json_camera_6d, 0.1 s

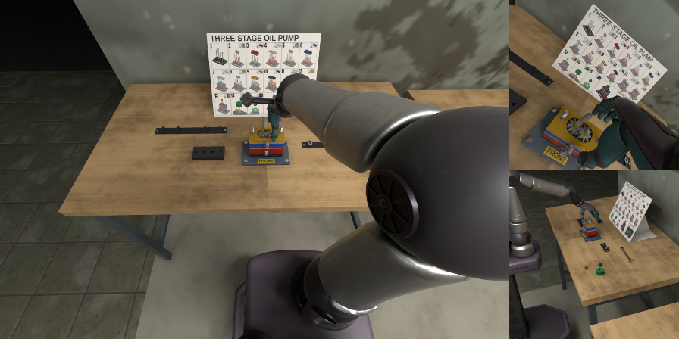R 58 -134 663, -4 57 82, -4 -82 57, 71, tips 15 4 125, 21 90 126, 4 90 125, -12 90 122, -28 91 108. Camera 594, 0 -57 -82
{"arm": {"position": [0.058, -0.134, 0.663], "rotation": [-0.999, 0.005, -0.054, -0.035, -0.822, 0.568], "gripper": 0.071, "thumb": [0.015, 0.004, 0.125], "index": [0.021, 0.090, 0.126], "middle": [0.004, 0.090, 0.125], "ring": [-0.012, 0.090, 0.122], "little": [-0.028, 0.091, 0.108]}}

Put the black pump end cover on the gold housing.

{"arm": {"position": [0.048, -0.166, 0.618], "rotation": [-0.999, 0.005, -0.054, -0.035, -0.822, 0.569], "gripper": 0.071, "thumb": [0.015, 0.004, 0.125], "index": [0.021, 0.090, 0.126], "middle": [0.004, 0.090, 0.125], "ring": [-0.012, 0.090, 0.122], "little": [-0.028, 0.091, 0.109]}}
